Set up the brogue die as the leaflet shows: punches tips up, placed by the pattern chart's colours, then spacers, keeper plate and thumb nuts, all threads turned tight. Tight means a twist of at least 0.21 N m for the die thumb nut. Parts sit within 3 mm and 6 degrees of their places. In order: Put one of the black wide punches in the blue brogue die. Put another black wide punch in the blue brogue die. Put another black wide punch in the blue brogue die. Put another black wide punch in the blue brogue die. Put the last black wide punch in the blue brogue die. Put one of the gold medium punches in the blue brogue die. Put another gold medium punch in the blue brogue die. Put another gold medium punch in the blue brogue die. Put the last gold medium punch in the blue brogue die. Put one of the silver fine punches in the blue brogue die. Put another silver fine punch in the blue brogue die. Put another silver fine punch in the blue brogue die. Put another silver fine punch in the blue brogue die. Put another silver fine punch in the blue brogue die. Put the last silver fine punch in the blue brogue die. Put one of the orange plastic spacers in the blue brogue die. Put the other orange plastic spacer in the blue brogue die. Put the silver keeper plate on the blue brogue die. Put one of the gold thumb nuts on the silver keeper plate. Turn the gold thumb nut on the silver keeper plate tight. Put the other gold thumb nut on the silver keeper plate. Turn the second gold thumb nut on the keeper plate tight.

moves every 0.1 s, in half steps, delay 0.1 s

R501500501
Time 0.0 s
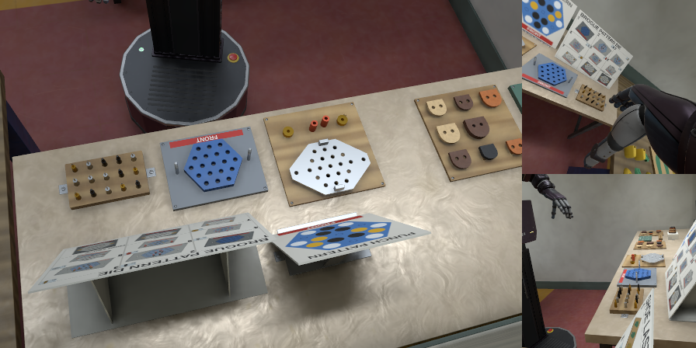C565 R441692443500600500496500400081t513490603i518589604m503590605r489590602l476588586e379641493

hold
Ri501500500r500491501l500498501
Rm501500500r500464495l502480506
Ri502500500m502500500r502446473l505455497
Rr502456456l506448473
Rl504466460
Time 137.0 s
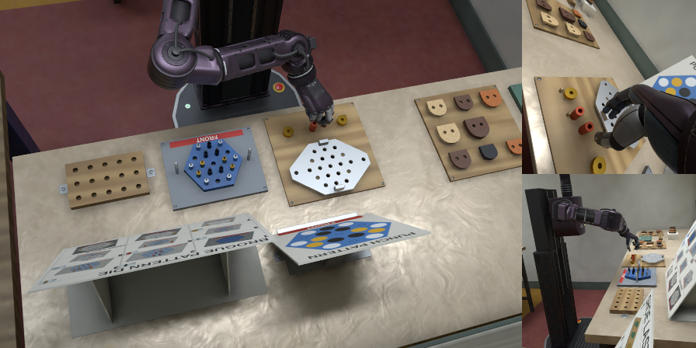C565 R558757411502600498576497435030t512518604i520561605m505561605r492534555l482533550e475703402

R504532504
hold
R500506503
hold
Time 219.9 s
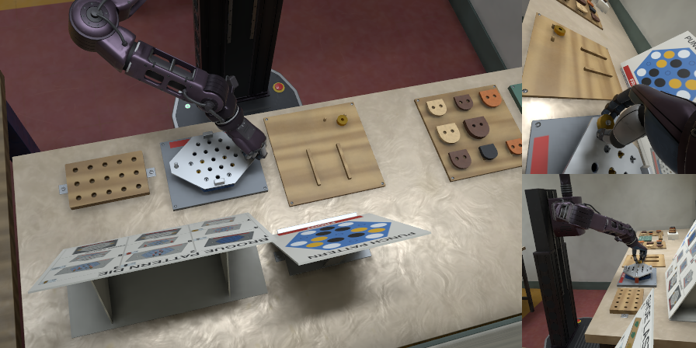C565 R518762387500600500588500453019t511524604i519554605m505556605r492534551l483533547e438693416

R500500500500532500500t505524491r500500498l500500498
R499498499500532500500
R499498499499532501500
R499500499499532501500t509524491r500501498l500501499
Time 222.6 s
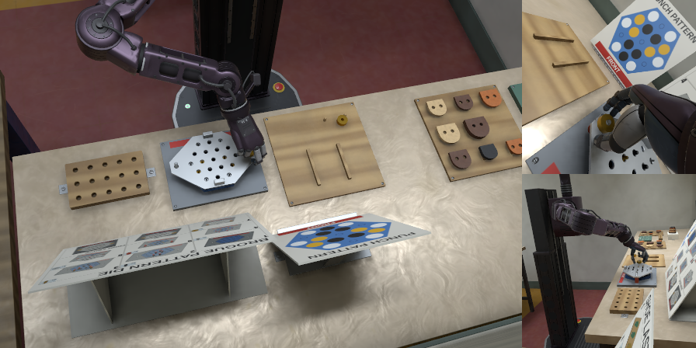C565 R518762387500600500557500418039t512514604i521566605m505565605r491535551l482533546e440699415

R501476501r500500502
R500470503l501499502
R501470501l501500501
R501474501
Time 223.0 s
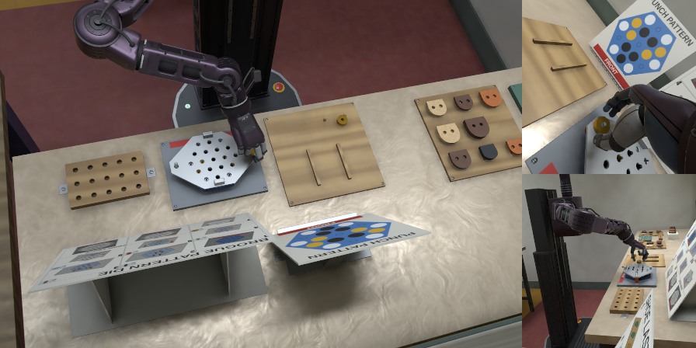C565 R518758387500600500557500418037t513515604i520565605m505565605r491534555l482533550e439698415

R501482501
hold
hold
hold
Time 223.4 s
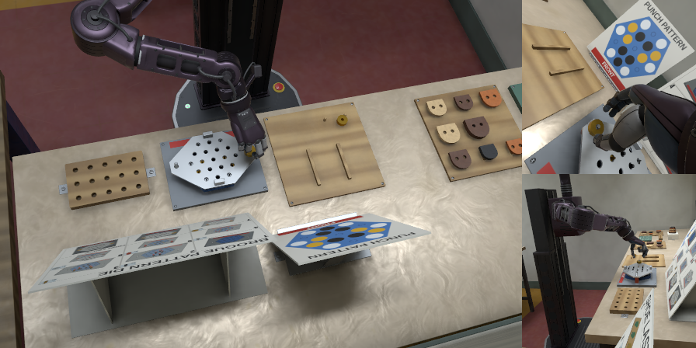C565 R518754387500600500557500418037t513515604i520564605m506565605r491534555l482533550e439696415

Rt500499500i499501500m500499500
Rt500494501i498507501m499491496
Rt500485501i496516501m499479483
Rt500479500i495520499m499474466
Rt500481498i495517497m500483467
Rt500488498m500494477
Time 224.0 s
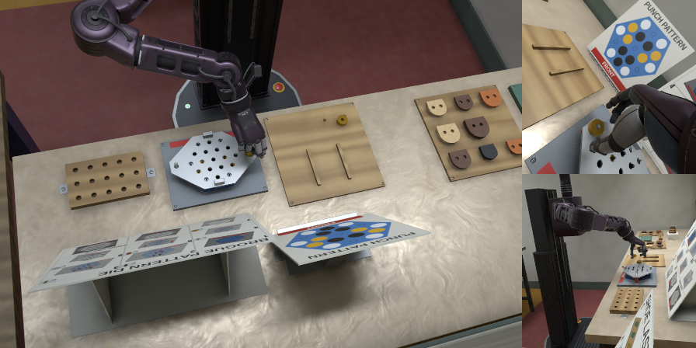C565 R518754387500600500557500418047t512501605i517579606m504544588r491534555l482533550e439696415

Rm501498491
Ri499502500m501499494
hold
Rm500500497
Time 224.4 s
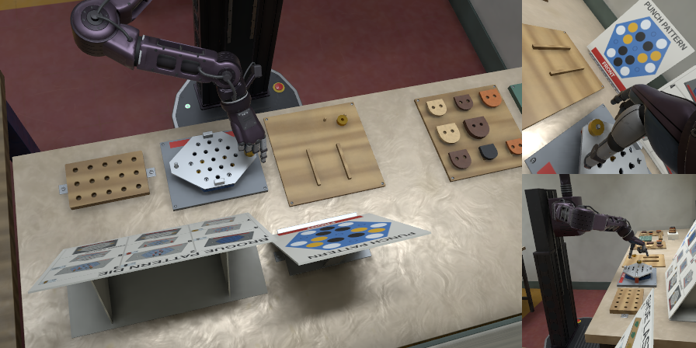C565 R518755387500600500557500418061t512490603i514589604m505537565r491534555l482533550e439696415

hold
R507496504t500511501i499483502
R519490510
R539488520t500514501i500485501
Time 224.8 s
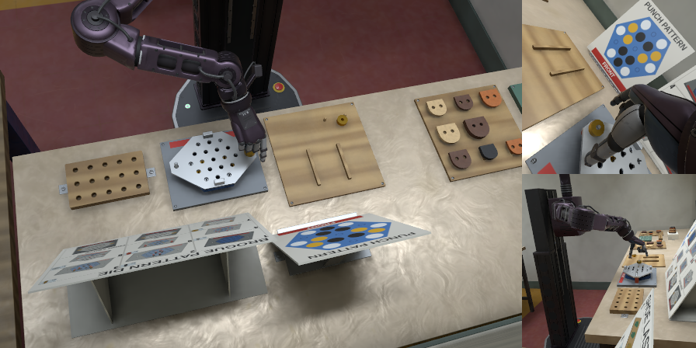C565 R519754388500600500557500418051t512495604i512581605m505537562r491534555l482533550e439696415

R560490530500498500500t500512500i500490500e548502471
R583494541500494500500t500512500i500497500e571502460
R597498549500492500500t500505500i500496500
R606500555500488500500t500503500i500497500
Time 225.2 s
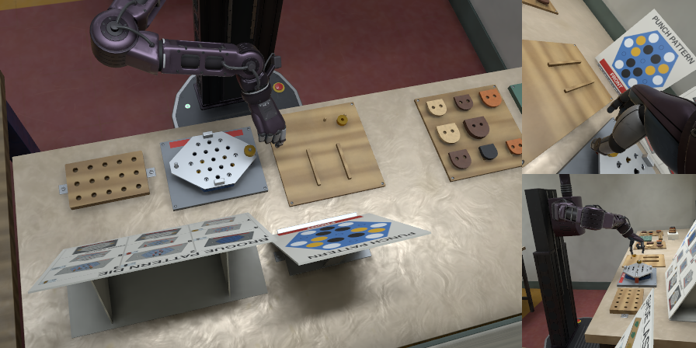C565 R532753394500600500559500419031t512510605i512569606m505537562r491534555l482533550e449696409

R609500557500486500500i500498500e611502465
R609498557500486500500t501510499i501489499m500500499r500500499l500500499e621472469
R607498556499484499500t500502500i500496500m501500500r500499500l500500501e623464479
R607498556499484499500i500501500m500500501l500500501e620476491
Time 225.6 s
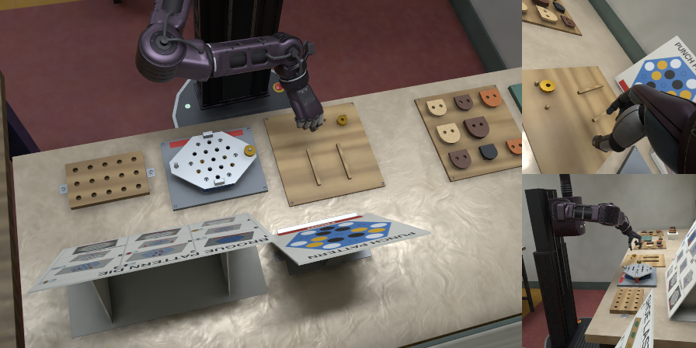C565 R553753405500600500566500425022t513515604i513562605m505537562r491534555l482533550e471696402

R606500555500484500500m500500501r500500501l500500501e619474501
R596510551500486500500e606486508
R579526542500486500500
R554542530500490500500
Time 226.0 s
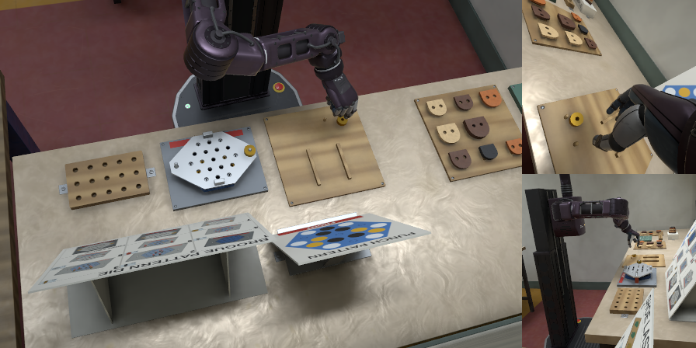C565 R573754415500600500574500432026t513513605i513566606m505537563r491534555l482533551e495691402

R527552515500492500500e524550509
R509552505
R500542503
R500526503
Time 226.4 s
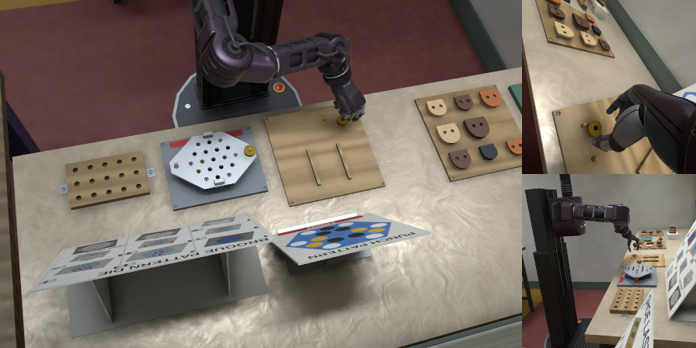C565 R578764418499600500577501436026t512513605i513566606m505537563r491534556l482533551e502699404

R500512503499500499500
hold
hold
hold
R500508500
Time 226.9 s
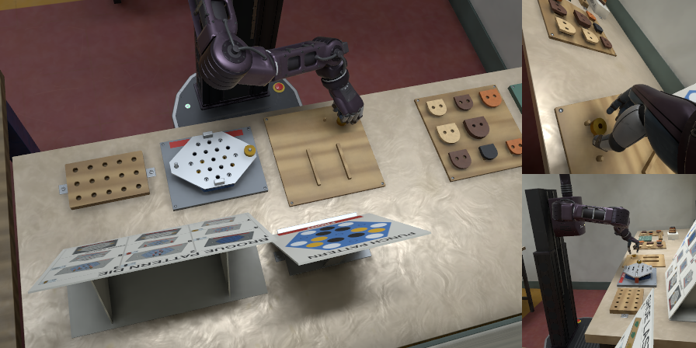C565 R578766418500600500577500436026t512513605i513566606m505537563r491534556l482533551e502702404

R501518499
R501524499
R500524500
hold
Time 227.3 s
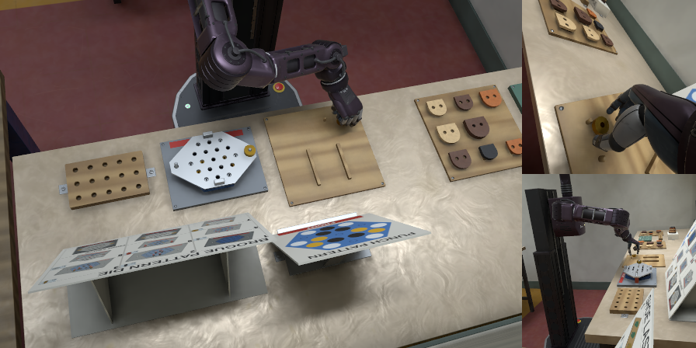C565 R578769417500600500577500436026t512513605i513566606m505537563r491534556l482533551e502704404

R501506501
R501500501
Rt500506500i500494500
hold
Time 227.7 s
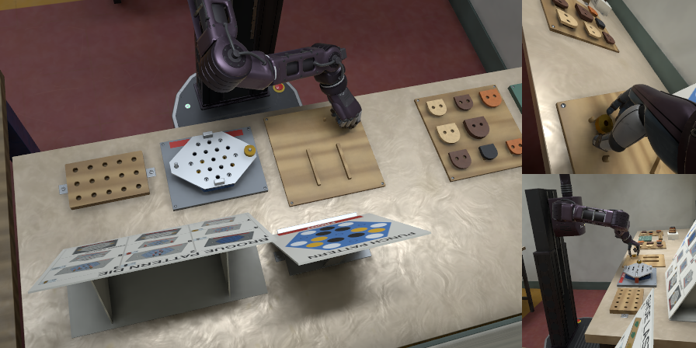C565 R578771417500600500577500436026t512513605i513566606m505537563r491534556l482533551e502705405

Rt500506500i500494500
Rt500505500i500494500
Rt500505500i500494500
Rt500505500i500494500
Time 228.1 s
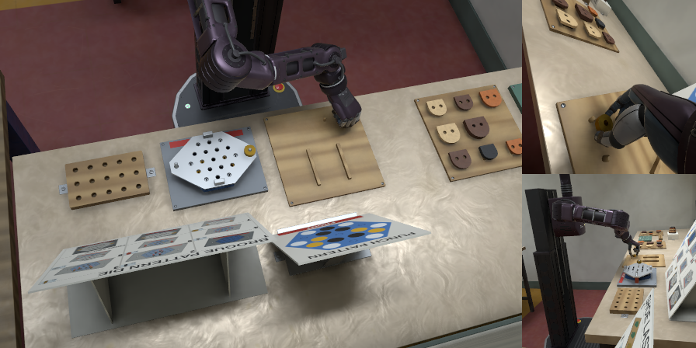C565 R578771417500600500577500436015t513520605i513558606m505537563r491534556l482533551e502705405

Rt500504499i500495499m500500499l500500499
Rt501511497i502488496m500500498r500500498l500500498
Rt502517495i503482494m500500497l501500498
Rt502519494i503482494r500500497l501500498
R501496501t501519494i502482494m500500497l501501498
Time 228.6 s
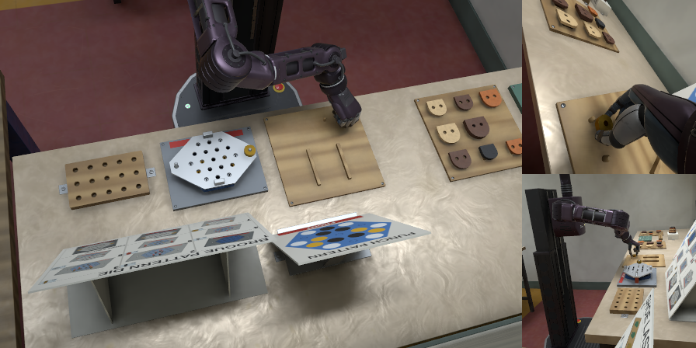C565 R578771417500600500577500436013t513521605i513556605m505537561r491534554l482533549e502705405

R501484501m500500497r500500498
R500466503r500500498l500500498
R499442501i503482494m500500497r500500498l500500498e497456492
R493424499500502500500e493444490
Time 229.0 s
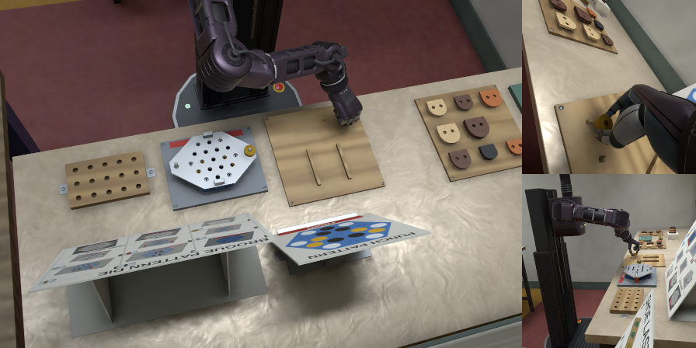C565 R578768417500600500577500436012t513522604i512556605m505537558r492534552l482534547e501704404

R467422488500506500500m500500497r500500498l500501498e466442487
R434434476500508500500e432448484
R407458464500510500500
R393482458501510501500m500501498r500501498l500501498
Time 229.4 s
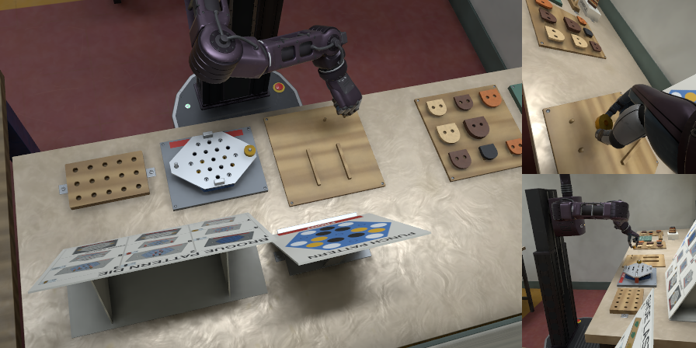C565 R572754415500600500575499433012t513522604i512556605m505537554r492534549l482534545e494693402

R387496455501512501500
R385500456500514503500e380492512
R386502457499518501500e383490521
R389500457500518500500t500518495r500501499e385490530
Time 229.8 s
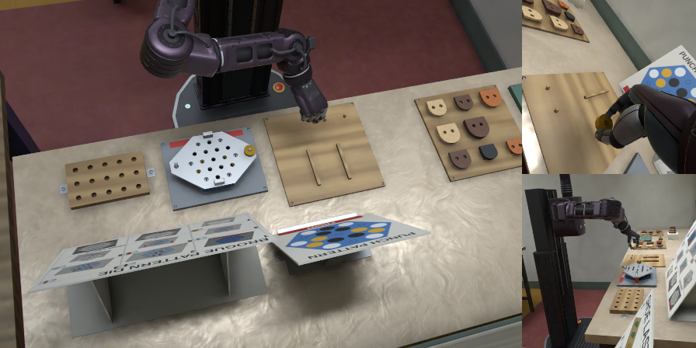C565 R550752406500600500569500427012t513522604i512556605m505538553r492535548l482535543e471690402

R390500455500518500500e388494539
R390498455501516501500e391494547
R389500457500518503500e395496554
R389500457499518501500
